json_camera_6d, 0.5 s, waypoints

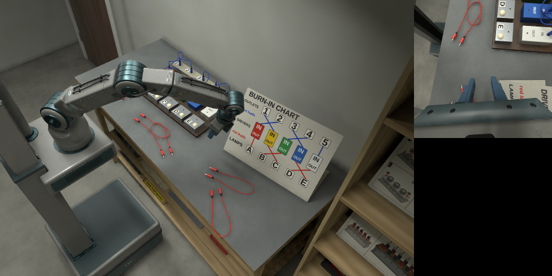R 27 -22 1346, -30 44 85, 58 -62 53, 34. Base. Camera 1164, -1 -66 -75
{"arm": {"position": [0.027, -0.022, 1.346], "rotation": [-0.755, -0.652, 0.074, 0.584, -0.617, 0.528], "gripper": 0.034}, "base": [0.000, 0.000, 0.000]}

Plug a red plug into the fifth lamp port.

{"arm": {"position": [0.023, 0.141, 1.349], "rotation": [-0.392, -0.907, -0.154, 0.833, -0.421, 0.360], "gripper": 0.034}, "base": [0.000, 0.000, 0.000]}
